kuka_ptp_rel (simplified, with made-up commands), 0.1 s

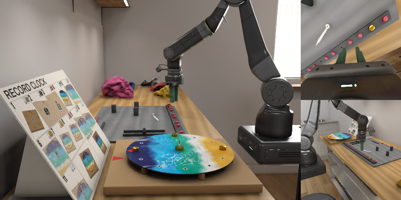R joints 20 31 93 1 56 9, 459 -214 81, 0 1 -100, -50 -87 -1, 30. Torso joints 413. Base. Camera 607 1141 344, -2 -98 -19, -100 3 0

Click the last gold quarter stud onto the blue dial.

PTP_REL {A1 2.50, A2 1.72, A3 -2.82, A4 0.00, A5 1.11, A6 -2.50}
